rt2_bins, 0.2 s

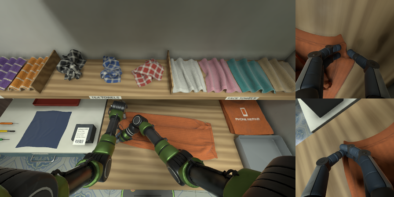R 420 206 33, 11 59 -80, 89 -42 -18, 0, tips 0 -1 144, 12 -4 144, -12 9 146. L 600 182 17, -1 0 -100, 99 13 -1, 15, tips 0 15 145, 12 -17 146, -12 -17 146. Base. Head 0 54. Camera 106 1 934, 58 0 -81, 0 -100 0

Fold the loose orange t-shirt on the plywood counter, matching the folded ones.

0 128 128 128 128 128 128 255 128 128 128 128 128 128 128 128 128 126 128 128 128 128 128 240 128 126 128 128 129 129 128 130 129 128 128 128 128 128
